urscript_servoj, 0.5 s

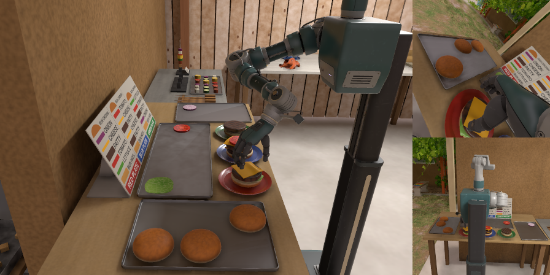R joints 68 10 -105 119 24 -84 90, 349 156 109, 1 0 -100, 88 47 1, 82, tips 14 -2 125, 21 96 125, 3 95 126, -13 96 122, -28 96 106. Torso joints 833. Base. Camera 517 1080 639, -1 -90 -43, -100 0 2
servoj([1.1853, 0.1660, -1.8394, 2.0766, 0.4207, -1.4627, 1.5654])
rq_move(37)
set_thumb([0.014, -0.002, 0.125])
set_index([0.021, 0.096, 0.125])
set_middle([0.003, 0.095, 0.126])
set_ring([-0.013, 0.096, 0.122])
set_little([-0.028, 0.096, 0.106])
set_torso([0.833])
set_base([0.000, 0.000, 0.0000])

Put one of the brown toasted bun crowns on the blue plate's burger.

servoj([1.1317, -0.0695, -1.7845, 1.6788, 0.4981, -1.1609, 1.1966])
rq_move(0)
set_thumb([0.015, -0.019, 0.119])
set_index([0.021, 0.113, 0.120])
set_middle([0.004, 0.113, 0.122])
set_ring([-0.013, 0.113, 0.118])
set_little([-0.028, 0.111, 0.097])
